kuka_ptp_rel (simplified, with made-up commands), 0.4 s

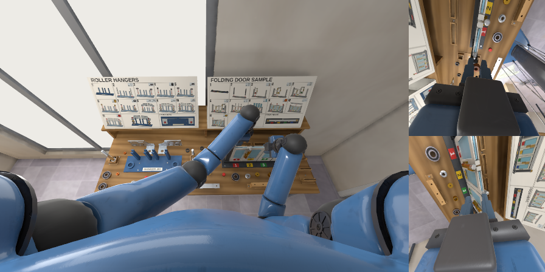R joints 21 -4 130 8 -104 -108, 439 -318 294, 39 0 -92, 92 1 39, 24. L joints -45 38 70 0 -108 -45, 484 -181 284, 0 0 -100, -100 -1 0, 17. Torso joints 845. Base. Head 0 58. Camera 99 -1 956, 53 0 -85, 0 -100 0

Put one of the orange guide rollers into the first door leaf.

R: PTP_REL {A1 0.17, A2 0.03, A3 -0.11, A4 0.10, A5 0.04, A6 -0.12}
L: PTP_REL {A1 0.42, A2 0.08, A3 -4.05, A4 -0.03, A5 3.93, A6 -0.41}
L: GRIP(0.2)
